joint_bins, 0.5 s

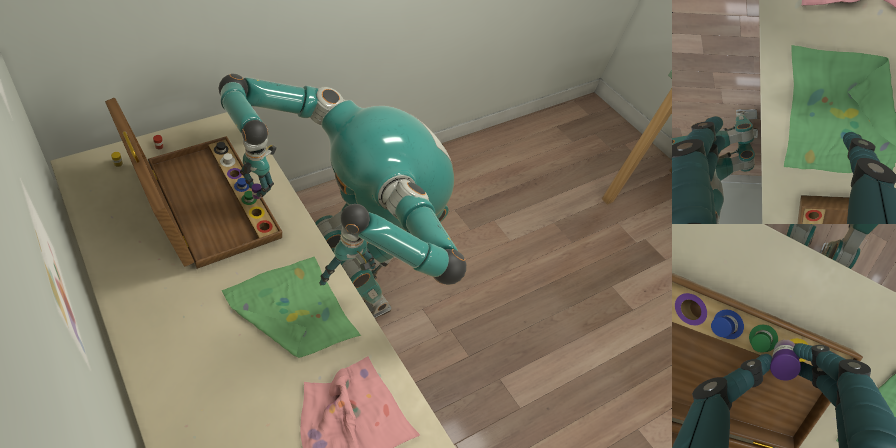R joints 138 52 -67 104 110 -102 -29, 456 -39 108, 1 0 -100, -43 90 0, 22, tips 0 -20 145, 12 18 146, -12 19 146. L joints -22 107 94 110 -62 116 41, 368 389 157, -1 0 -100, 100 -1 -1, 126, tips 0 75 145, 12 -74 147, -12 -74 147. Torso joints 241. Base. Camera 940 1166 1554, -35 -52 -78, -88 47 8

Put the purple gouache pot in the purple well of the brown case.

120 198 125 151 135 126 80 14 128 128 128 128 128 128 128 128 128 128 128 129 127 128 129 128 255 128 128 128 128 128 128 128 128 128 126 128 128 128
